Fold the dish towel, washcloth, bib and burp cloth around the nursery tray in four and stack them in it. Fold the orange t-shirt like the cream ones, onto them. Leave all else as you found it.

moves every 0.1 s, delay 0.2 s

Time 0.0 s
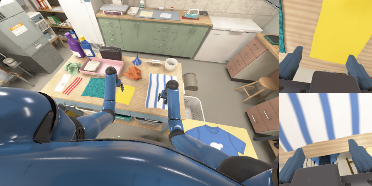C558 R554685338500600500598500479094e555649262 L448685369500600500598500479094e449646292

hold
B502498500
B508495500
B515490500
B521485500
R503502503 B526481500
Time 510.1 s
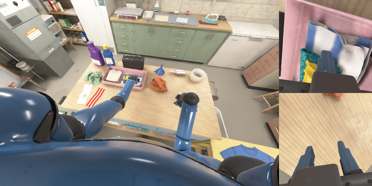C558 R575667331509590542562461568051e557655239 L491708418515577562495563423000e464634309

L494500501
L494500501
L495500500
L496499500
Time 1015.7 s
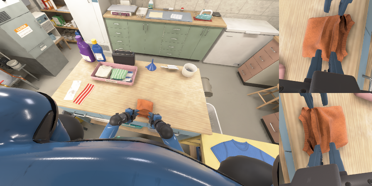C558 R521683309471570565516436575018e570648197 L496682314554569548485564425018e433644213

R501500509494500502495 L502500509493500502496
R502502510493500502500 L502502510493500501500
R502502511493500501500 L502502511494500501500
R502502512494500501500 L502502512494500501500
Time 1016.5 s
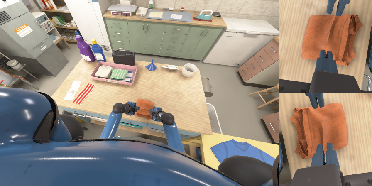C558 R522684319467580551518453586009e560653212 L499683324550580533482547414000e442652230

R501502509497500501500 L502502509497500500500
R501501505498500500500 L501501505498500500500
hold
hold
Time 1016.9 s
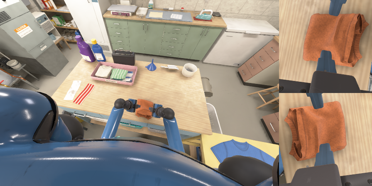C558 R523684322466581547519456588000e558654217 L499684327550581530482543412000e444653235

hold
hold
hold
hold
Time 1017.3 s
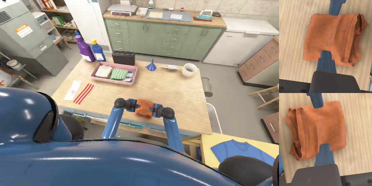C558 R523684322467581547519456588000e558654218 L499684327550581530481544412000e444653236

R499504501 L501505500
R499509501499500500500 L501509500499500500500
R499512500 L501512500
R499513500499500501500 L501513500499500501500
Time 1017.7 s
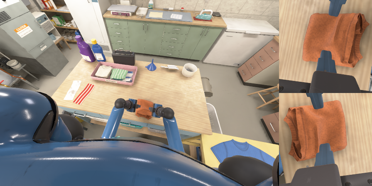C558 R522687322467582547519457588000e558654218 L499687327550581529481543412000e444653236

R499513500 L501513500
R499513501499500500500 L501513500499500500500
R499513500498500500500 L501513500498500500500
R500512500 L501511500
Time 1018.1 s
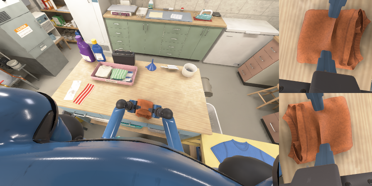C558 R522693322466583545519459589000e558654218 L500693327550582527481541411000e444653236

R500510501 L500510500
R500509500499500500500 L500510499499500500500
R499508500 L500508499
R500507500 L500507500
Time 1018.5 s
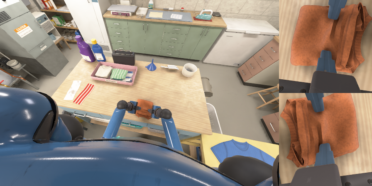C558 R522698322466583544519460590000e558654218 L500698327550583526481540410000e444653236

R500505500 L500506500
R500505499499500500500 L500504500499500500500
R499504497 L500503498
R499504495 L499503495
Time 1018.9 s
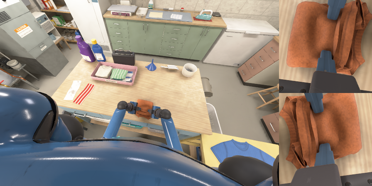C558 R522699323466583544519460590000e558654219 L500699327550583526481539410000e444654237

R499504492500500500500 L499503493500500501500
R499504490 L499503491
R498504489 L498503489500500500500
R498504488 L497502488
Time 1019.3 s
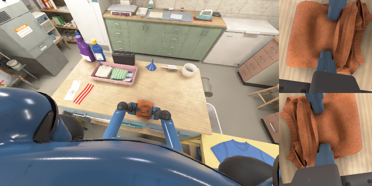C558 R521699320466582545519459589000e559654216 L500699324550583527481540410000e443653234

R498504488500500500500 L497502488500500500500
R497504488 L498503488
R497504487 L498503488500500500500
R498504486499500499500 L497503488
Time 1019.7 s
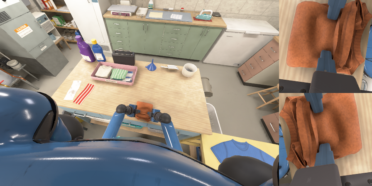C558 R520699316466582546519458589000e560653212 L499699320550582527482541411000e441652230

R498504487 L497502487500500500500
R497504487500500500500 L497502487
R497504487 L497503488500500501500
R498504487 L498503488
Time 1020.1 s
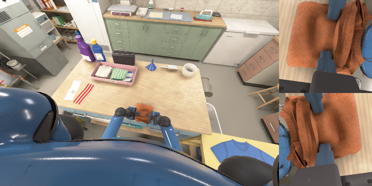C558 R519699310466581547519457588000e563652207 L498699315550582528482542411000e439650225

R498504488 L498502488500500500500
R498504488500500499500 L497502489
R498504489 L498502490500501500500
R498504490 L498503490
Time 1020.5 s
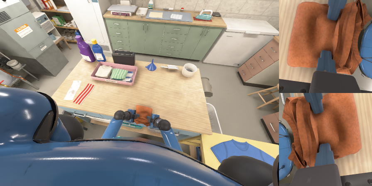C558 R518699306467581548519456588000e565650203 L497699311550581529482543412000e436648220

R499504491 L498503491500500500500
R499504492 L498502493
R499504494 L499502495
R500504497499499500500
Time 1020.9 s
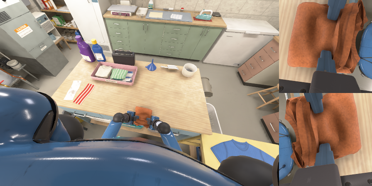C558 R517699303467581548519456588000e567649201 L496699308551581530482544412000e434646217

hold
R500504498499500500500
hold
hold
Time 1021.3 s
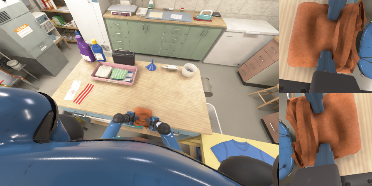C558 R517699303466581548519456588000e568649201 L496699307551581530482544412000e434646217

R501499499 L499498499
R501495498 L499494499500500500500
R501490498500500500500 L499489499
R501486499501500500510 L499485499501500500510
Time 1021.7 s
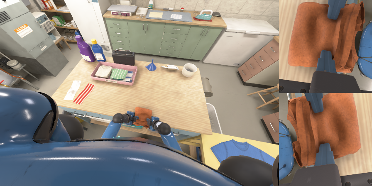C558 R518698302466581548519456588000e568649200 L496698307550581530482544412000e434646216

R501484498502500499506 L498484499502500500506
R501484498503500499510 L498484499503500500510
R501484497504500499500 L498484498504500500500
R501484497505501498510 L498484497505500499508
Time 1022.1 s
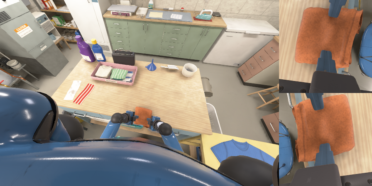C558 R518690301467580551518453586010e569648199 L495690307550580533482547414002e433645214

R501484496505501498500 L497484497506499499500
R501486495505500498518 L497486496505499500506
R500488495505500499500 L498488495504500500500
R500491496503501499500 L498491496504500499500
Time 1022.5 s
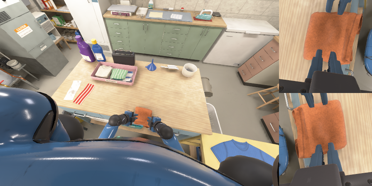C558 R519684300470577556517446583020e573647196 L494684305551577539483553417020e430642210

R500494498502500499500 L499495498
L500498500501500500500
hold
hold
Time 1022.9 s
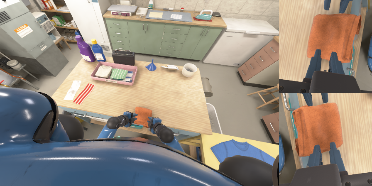C558 R519682298471575559517443581020e576646195 L493681304551575542483556419020e428640208

hold
hold
R501500500
R501500501 L501500501 B499500500
R501500502 L501500503 B497500500
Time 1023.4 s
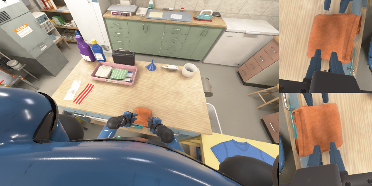C558 R519682299471575559517443581020e576646195 L493682304551575542483557419020e428640208

R501500503 L501500503 B496500500
R501500503 L501500503 B496501500
R501500504 L502500504 B496501500
R502500506 L502500506 B494501500
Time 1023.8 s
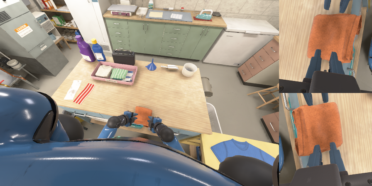C558 R519682300471575559517443581020e574646196 L494682306551575542483557419020e429641210

R502500507 L502500507 B493501500
R502500507 L502500506 B493501500
R503500507 L503499507 B492501500
R504500508 L503500508 B491501500
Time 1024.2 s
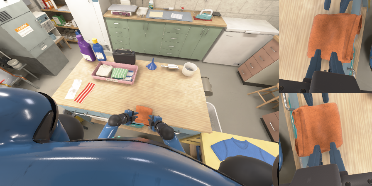C558 R520682303471575559517443581020e572647196 L495682308551575542483557419020e430643212

R504499509 L503500509 B490501499
R503499509 L504500509 B489502499
R504500510 L504499510 B489502500
R504500511 L503499511 B488502500
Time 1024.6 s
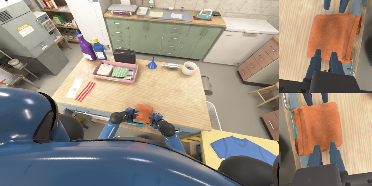C558 R522682307471575559517443581020e568648198 L496682312551575542483556419020e432645216

R504500512 L504500512 B487502500
R504500512 L505500512 B487502500
R505499512 L505500512 B487502500
R506500513 L505500513 B486502500
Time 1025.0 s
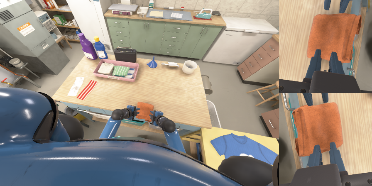C558 R524682313471575559517443581020e565650203 L499682318551575542483557419020e436648222

R505500514 L505499514 B485502500
R505500514 L505500514 B485502500
R505499514 L505500514 B485502499
R505499514 L505499514 B484502499
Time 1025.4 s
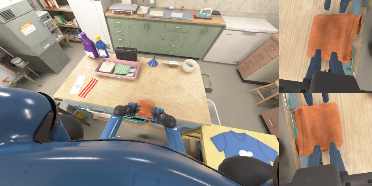C558 R526682318470575559517444581020e561652207 L501682324551575542483556419020e439651227

R506500514 L506500514 B484502500
R506500515 L506500515 B484503500
R506499515 L506499515 B484503500
R505500515 L505499516 B483502500
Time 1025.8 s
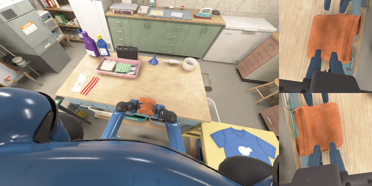C558 R528682325471575559517443581020e558653213 L503682330551575542483556419020e442653234

R505500515 L505500515 B483502500
R506499516 L506500515 B483503500
R506499515 L506500515 B484503500
R506500515 L505499516 B483502499
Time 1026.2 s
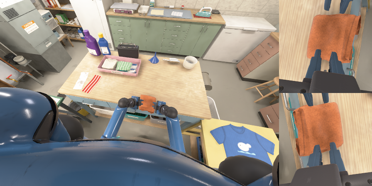C558 R531682332471575559517443581020e557654220 L506682337551575542483556419020e445654241

R506500516 L505499516 B483502499
R506500515 L506500515 B484502500
R506499514 L506500514 B484502500
R506500514 L505499514 B484502500
